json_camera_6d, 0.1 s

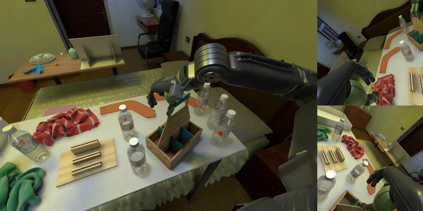R 8 7 461, -5 70 71, -79 -46 40, 48, tips 15 15 125, 24 78 126, 6 78 125, -10 40 64, -22 40 56. L -505 -52 372, 6 65 76, -52 66 -53, 23, tips 15 -28 124, 24 -65 126, 6 -66 126, -10 -41 66, -22 -39 59. Base. Camera 1434, 0 -73 -68
{"right": {"position": [0.008, 0.007, 0.461], "rotation": [-0.608, 0.543, -0.579, -0.792, -0.464, 0.397], "gripper": 0.048, "thumb": [0.015, 0.015, 0.125], "index": [0.024, 0.078, 0.126], "middle": [0.006, 0.078, 0.125], "ring": [-0.010, 0.040, 0.064], "little": [-0.022, 0.040, 0.056]}, "left": {"position": [-0.505, -0.052, 0.372], "rotation": [0.852, 0.363, -0.378, -0.521, 0.665, -0.535], "gripper": 0.023, "thumb": [0.015, -0.028, 0.124], "index": [0.024, -0.065, 0.126], "middle": [0.006, -0.066, 0.126], "ring": [-0.010, -0.041, 0.066], "little": [-0.022, -0.039, 0.059]}, "base": [0.000, 0.000, 0.000]}

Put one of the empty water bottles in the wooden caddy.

{"right": {"position": [-0.031, 0.044, 0.450], "rotation": [-0.484, 0.597, -0.640, -0.875, -0.357, 0.329], "gripper": 0.049, "thumb": [0.015, 0.015, 0.124], "index": [0.024, 0.079, 0.126], "middle": [0.006, 0.079, 0.125], "ring": [-0.010, 0.040, 0.065], "little": [-0.021, 0.040, 0.058]}, "left": {"position": [-0.505, -0.052, 0.372], "rotation": [0.852, 0.363, -0.378, -0.521, 0.666, -0.534], "gripper": 0.023, "thumb": [0.015, -0.028, 0.124], "index": [0.024, -0.065, 0.126], "middle": [0.006, -0.066, 0.125], "ring": [-0.010, -0.041, 0.065], "little": [-0.021, -0.039, 0.059]}, "base": [0.000, 0.000, 0.000]}
